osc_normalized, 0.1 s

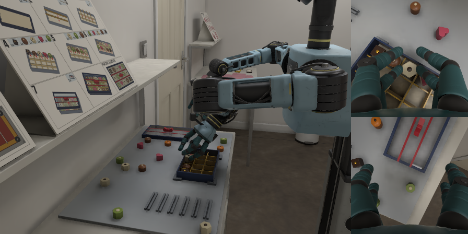R 462 -315 944, 38 18 -91, 42 -91 0, 112, tips 19 -66 131, 19 66 131, -19 66 131, -19 -66 131. L 444 2 887, 59 34 -73, 50 -86 0, 20, tips 19 18 131, 19 -18 131, -19 -19 131, -19 19 131. Base. Camera 250 999 1364, 22 -92 -32, -97 -23 1

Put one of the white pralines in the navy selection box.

[0.000, 0.000, 0.000, 0.000, 0.000, 0.000, -1.00, 0.000, 0.000, 0.000, 0.000, 0.000, 0.000, 0.000, 0.000, 0.000, 0.000, 0.000, 0.000, -0.002, 0.002, 0.000, 0.000, 0.000, 0.000, 0.60, 0.000, 0.023, -0.001, 0.000, -0.021, 0.000, 0.000, -0.019, 0.003, 0.000, 0.019, 0.003, 0.000, 0.000, 0.000]
